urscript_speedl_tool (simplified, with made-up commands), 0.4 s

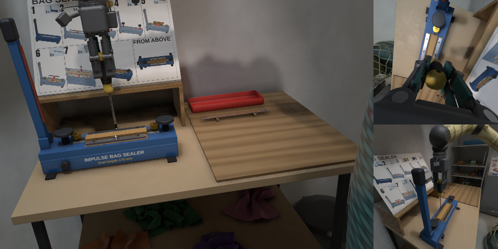R -218 198 842, 1 100 1, -16 -1 99, 31. Base. Camera 435, -3 40 92, 100 7 0

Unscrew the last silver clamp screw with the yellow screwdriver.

speedl(in_tool([-0.002, -0.003, 0.000, 0.00, 0.00, -2.05]), a=5)
rq_move(255)
set_base([0.000, 0.000, 0.000])
